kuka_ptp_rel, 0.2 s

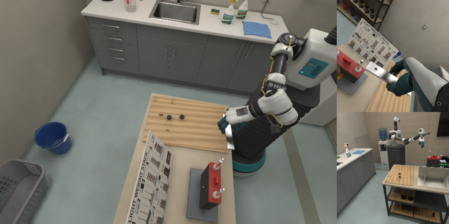R joints 71 -5 51 -37 -103 54, 654 -273 409, 0 0 -100, 44 -90 0, 23, tips 16 27 124, 24 65 125, 6 66 125, -10 43 56, -22 42 51. Torso joints 410. Base. Camera 1143 -344 1048, -55 -24 -80, -49 87 7

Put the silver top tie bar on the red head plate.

PTP_REL {A1 -0.10, A2 -0.02, A3 0.30, A4 -0.05, A5 -0.14, A6 -0.10}
GRIP(8.4)
SET_base({forward 40.8, left 23.2, turn_left -0.93})
